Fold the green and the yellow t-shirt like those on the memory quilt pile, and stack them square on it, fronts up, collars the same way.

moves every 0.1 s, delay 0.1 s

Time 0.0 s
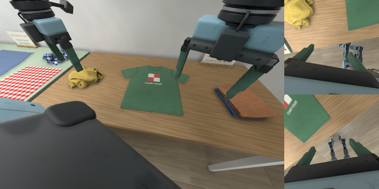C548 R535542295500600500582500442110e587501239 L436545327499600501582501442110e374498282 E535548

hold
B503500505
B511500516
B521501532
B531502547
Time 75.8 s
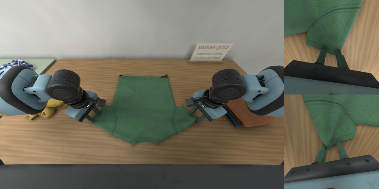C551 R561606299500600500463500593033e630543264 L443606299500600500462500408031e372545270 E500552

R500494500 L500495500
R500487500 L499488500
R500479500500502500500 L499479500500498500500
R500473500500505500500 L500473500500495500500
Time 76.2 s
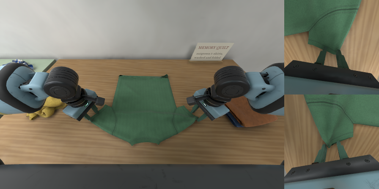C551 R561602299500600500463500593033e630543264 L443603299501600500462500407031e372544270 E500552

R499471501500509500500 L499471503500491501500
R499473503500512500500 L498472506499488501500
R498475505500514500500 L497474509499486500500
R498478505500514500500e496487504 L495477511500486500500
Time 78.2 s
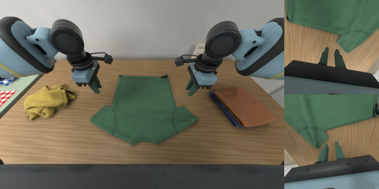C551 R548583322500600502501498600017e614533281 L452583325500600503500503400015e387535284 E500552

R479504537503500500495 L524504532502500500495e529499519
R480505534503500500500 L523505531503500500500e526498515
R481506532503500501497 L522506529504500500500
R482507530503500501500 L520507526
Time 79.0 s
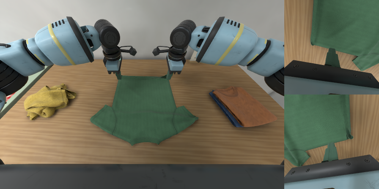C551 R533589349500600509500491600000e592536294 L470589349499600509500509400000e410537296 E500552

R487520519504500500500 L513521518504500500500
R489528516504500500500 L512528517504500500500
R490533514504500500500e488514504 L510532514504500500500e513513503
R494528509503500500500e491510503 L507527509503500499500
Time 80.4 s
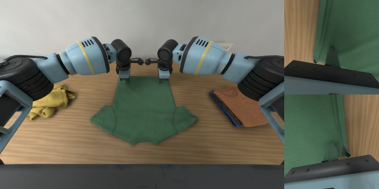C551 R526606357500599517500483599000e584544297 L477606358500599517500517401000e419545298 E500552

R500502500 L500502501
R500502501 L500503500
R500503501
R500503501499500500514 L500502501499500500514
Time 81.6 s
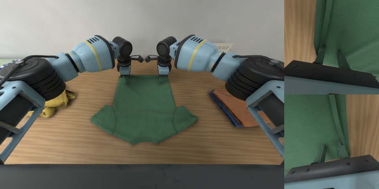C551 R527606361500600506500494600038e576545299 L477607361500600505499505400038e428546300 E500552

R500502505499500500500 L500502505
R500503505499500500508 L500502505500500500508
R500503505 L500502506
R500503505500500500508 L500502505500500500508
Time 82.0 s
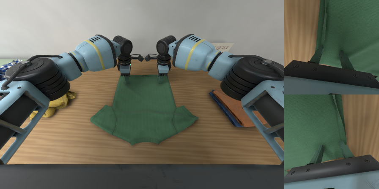C551 R526606363500600504500496600054e572546299 L477607364500600504499504400054e431547300 E500552

R501503505500500500500 L500502505
R500503505500500500508 L500502505500500501508
R500503505500500500500 L500502506
R500503505500500500508 L501503506500500500508
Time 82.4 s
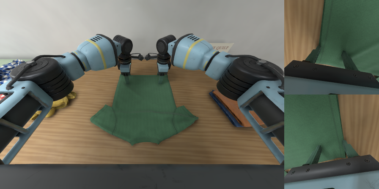C551 R526606365499600503500497600070e570546299 L476607365500600503499503400070e434547300 E500552

R500502506 L500502506
R500503505500500500508 L500502505500500500508
R500503506 L500502506
R500503505500500500508 L501502506500500500508
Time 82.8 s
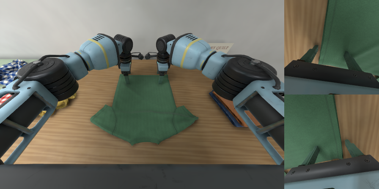C551 R527606367499600502500498600087e565546300 L477607368500600502499502400086e439547300 E500552

R500502505 L501502506
R500502505501500500506 L501502505501500500506
R500503506 L500502505501500500500
R500503505 L500502505
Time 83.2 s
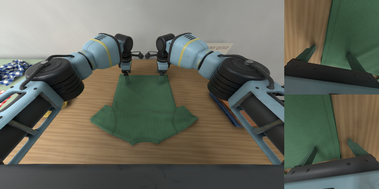C551 R527606369499600502501498600101e562546300 L477607369500600502499502400101e443547300 E500552

hold
hold
R500502502
hold
hold
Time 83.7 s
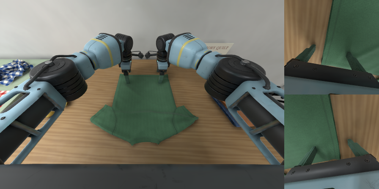C551 R527606370499600502500498600101e561546300 L476607370500600502499502400101e444547300 E500552

hold
R500496497501501499497 L500496501502499500497
R500488492501503499489 L499489500503497500500
R500479484502506500500 L497479498504494499489
R499474477503508500496 L496473495504491499488
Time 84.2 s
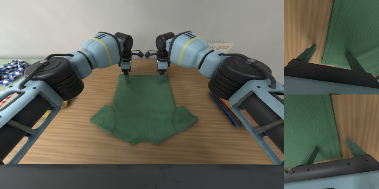C551 R526603367500600503504497600090e569544299 L476604370500600505503505400091e437544300 E500552

R499480474502511500500 L495480495503488499500
R498490473500514500495 L495490496503485498495
R497496473499515501500e522495495 L494496496502483497500
R495496473499515501496 L493496496502483497496
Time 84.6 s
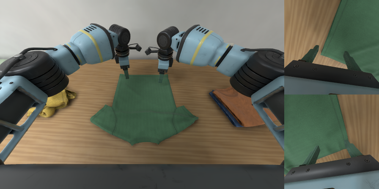C551 R526596356501600506521494598081e581540297 L474596368501599510522510403081e428542300 E500552

R494496473499515500500 L494496496502483498500
R492497473499514500496 L494496496502483498496e485496497
R491498474500514501500 L494497496502483497500e484496497
R489497474500515501495 L492497496502482497495
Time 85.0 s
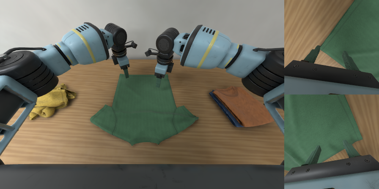C551 R523594344502600505542495591073e586539296 L471594366501599514547512413073e421541299 E500552

R487497474499515501500 L492498496502482498500
R485498475499514500496 L493497497502483498496
R484499475499514500500 L493498497502483497500
R482498475499514501496e495495501 L493498496502483497496
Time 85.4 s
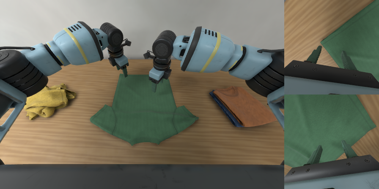C551 R517593333502600504561495579064e585539296 L468593365501598518569512429064e416541298 E500552

R481498474499515501500e492497502 L492498496503483498500
R480498475500515500495e491498502 L492498497503483498495
R479499476499515500500 L491499497502483498500
R477498477499514501496 L491498497502483497496
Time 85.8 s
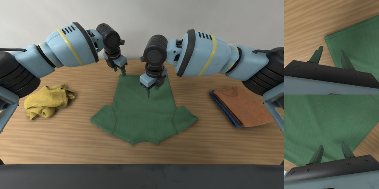C551 R509593322502600503577496564055e581538297 L465593363499598522585512450055e411541296 E500552

R475500476500514501500 L491499497502483497500
R474499477500515501496 L491499497502483498496
R473499477499515501500 L491499497502483498500
R472500477499514500496 L491499498502483497496
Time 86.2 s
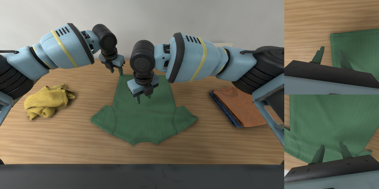C551 R499592313501600503588497547047e575539299 L461592362497597524595510471047e408541295 E500552

R470500478500514500500e472497502 L490499498502483497500e493497498
R468499478500515501495e472495501 L489500498502483498495
R467499478500515501500 L490499498503483498500
R466500479500514501496 L490500498503483498496
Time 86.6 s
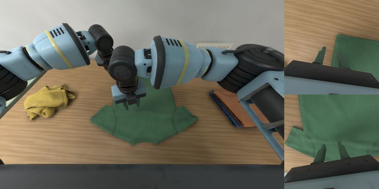C551 R485592302501600502597498524038e560538299 L457592361494596527600507500038e404541294 E500552

R464500480499514501500 L489500499502483498500
R464500481499514501496 L489500499502483497496
R464500481500514500500 L489499499502484497500
R465501482500513500500 L489500499502485498500
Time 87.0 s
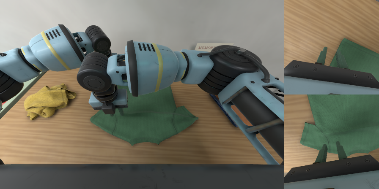C551 R469592293501600500600499503030e544538297 L452592361490595529597502526030e401542292 E500552

R473500487500510501500 L492500499502488499500
R483500493500506501500 L495500500501493499500
R492500497 L498500500500497500500
L499500500500499500500
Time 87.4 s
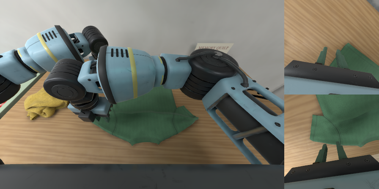C551 R459592288501600500599499490030e535539295 L449591360488595529592500540030e400542292 E500552

L500500500
hold
hold
B499503497
R500500500500501500500 B499507492
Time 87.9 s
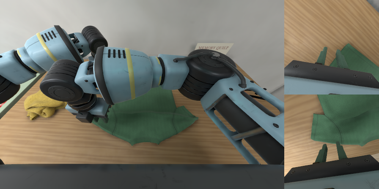C551 R458592288500600500599500490030e535539295 L448591360487595529592500540030e399542292 E500552

B498513486
R499500500500500500500 B498518481
B497523476
B496526472
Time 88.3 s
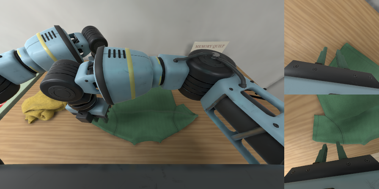C551 R458592288500600500599500489030e535539295 L449591360487595529592500540030e399542292 E500552

B496530468
B496533465
B496535462
B496536461
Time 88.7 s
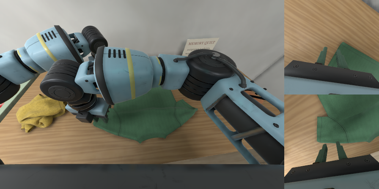C551 R459592288500600500599500489030e536539295 L449591360488595529592500540030e400542292 E500552

B496537460
B496537460
B496535462
B496533464
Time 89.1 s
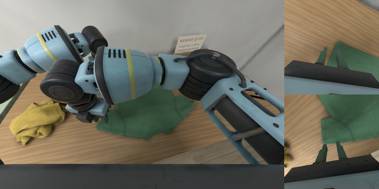C551 R459592288500600500599500489030e536539295 L449591360488595529592500540030e400542292 E500552

B496531466
B497528469
B497525474
B497521478
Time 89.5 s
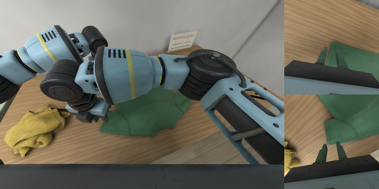C551 R459592288500600500599500489030e536539295 L449591360488595529592500540030e400542292 E500552

R501500500 B498516483
B499510488
B499505495
hold
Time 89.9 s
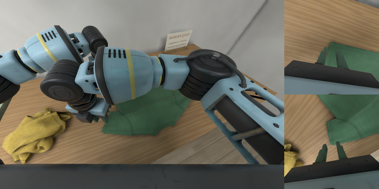C551 R459592288501600500599500489030e536539295 L449592360488595529592500540030e400542292 E500552

hold
hold
hold
hold
hold
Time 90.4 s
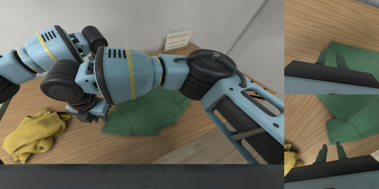C551 R459592288500600500599500489030e536539295 L449591360488595529592500540030e400542292 E500552

R500503500500501500500 L500503501498500499500
R501507500500502499500 L500507503496500497500
R501513500500503498500 L501514504492501494500
R501519500499505497500 L501519504489501492500
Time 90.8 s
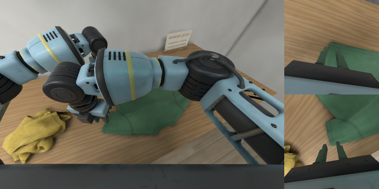C551 R459595288502600500599498486030e535540295 L449595361492597523592498540030e401544292 E500552

R501522500499505497500 L501523502490501492500
R501522500500504498500 L501523501492500494500
R500517499 L501518500495500496500
R500511500 L501511500
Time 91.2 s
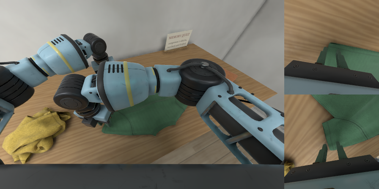C551 R459604288505600499598495481030e534545294 L449604362501599510592495540030e404549293 E500552

R500506500
L500501500
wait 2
R500500500 L500501500
R500501500499500500500 L499503500500500501500
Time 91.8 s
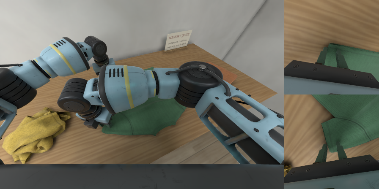C551 R459605288505600499598495481030e534546294 L449605362502599510592494540030e404550293 E500552

R500503500 L499504500
R500503500500500500497 L500503500
R500503500 L501503500
R501503500 L500503500
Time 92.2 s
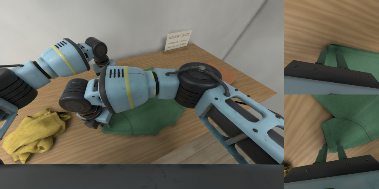C551 R459606288505600499598495481027e534547294 L449607362501599510592495540030e404551293 E500552

R501503500 L500503501
R500504500 L500504501500500500497
hold
R501503500 L500504500
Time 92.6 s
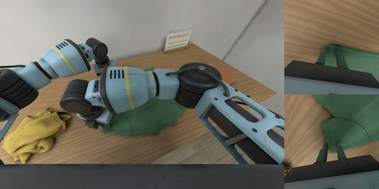C551 R459607288505600499598495481026e534547295 L449607362501599510592495540027e405551294 E500552

hold
hold
R501503500499500499496 L501504501500500500496
R502503500 L502504501
R503503500500500499494 L502504501500500500495
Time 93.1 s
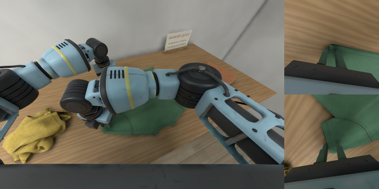C551 R459607288505600499598495481023e534547295 L449607362501599510592495540023e405551294 E500552

R503503500 L503504501
R503503500500500500496 L503504501500500500495
R504503499 L503504501
R504503499499500500496 L502503501499500500496
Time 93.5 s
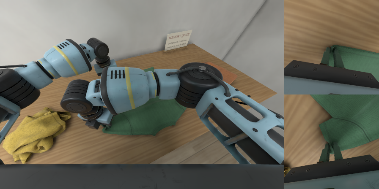C551 R460607288505600499598495481014e535547295 L450607363500599510592495540014e406551294 E500552

R503503500 L503504502
R503503500500500499495 L503504502500500500495
R504503500500500499495 L503503501500500500495
R504503500 L502504501
